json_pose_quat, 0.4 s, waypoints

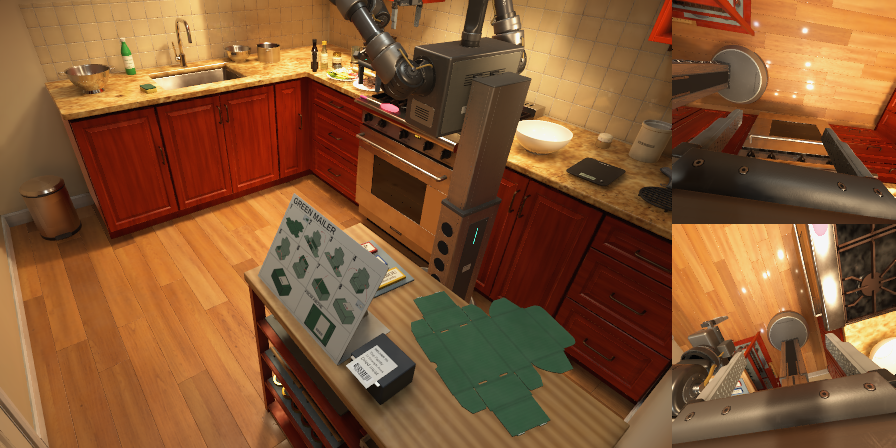R 453 -51 611, 0 0 -100, 0 -100 0, 110. L 429 132 394, 0 0 -100, 100 0 0, 110. Base. Camera -981 1177 924, 68 -44 -58, -52 -85 3
{"right": {"position": [0.453, -0.051, 0.611], "rotation": [0.000, -1.000, 0.000, -0.001], "gripper": 0.110}, "left": {"position": [0.429, 0.132, 0.394], "rotation": [0.001, 0.708, 0.706, 0.000], "gripper": 0.110}, "base": [0.000, 0.000, 0.000]}

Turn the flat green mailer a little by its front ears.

{"right": {"position": [0.454, -0.049, 0.611], "rotation": [0.000, -1.000, 0.000, 0.000]}, "left": {"position": [0.430, 0.133, 0.394], "rotation": [0.001, 0.708, 0.706, -0.001]}, "base": [-0.006, 0.000, -0.002]}
